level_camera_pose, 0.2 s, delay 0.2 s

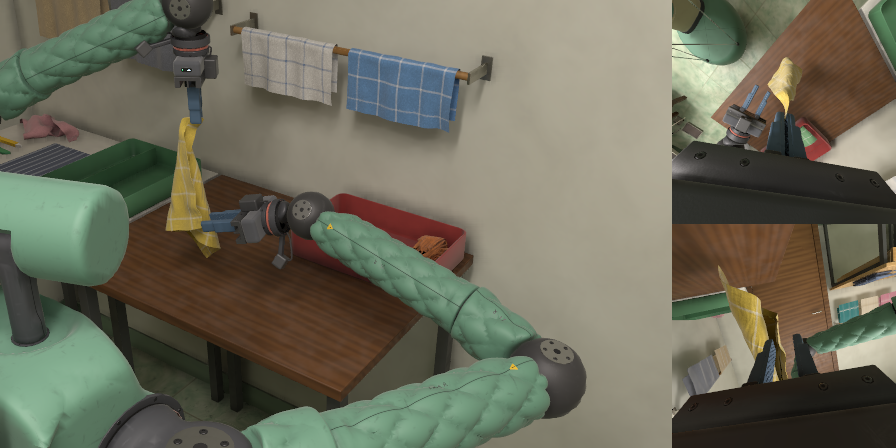R -226 713 1297, -92 24 31, -32 0 -95, 26. L -252 521 1356, 0 100 0, 1 0 100, 2. Camera 903, 1 48 88, 100 -2 0
R444678574408524531468500405026 L437630589500600500501500600002

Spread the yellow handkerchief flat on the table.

R439680577408524531468500405026 L437630589500600501501499600003
